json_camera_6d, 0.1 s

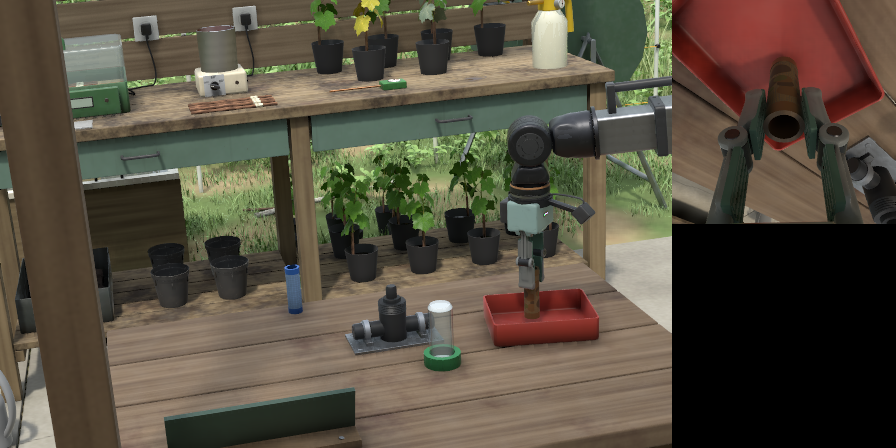R 320 85 1836, 7 95 31, -54 30 -79, 25. Base. Camera 770, -7 -95 -31
{"arm": {"position": [0.320, 0.085, 1.836], "rotation": [0.841, 0.113, -0.529, -0.536, 0.300, -0.789], "gripper": 0.025}, "base": [0.000, 0.000, 0.000]}

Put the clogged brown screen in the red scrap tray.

{"arm": {"position": [0.321, 0.102, 1.841], "rotation": [0.841, 0.113, -0.528, -0.536, 0.301, -0.789], "gripper": 0.022}, "base": [0.000, 0.000, 0.000]}
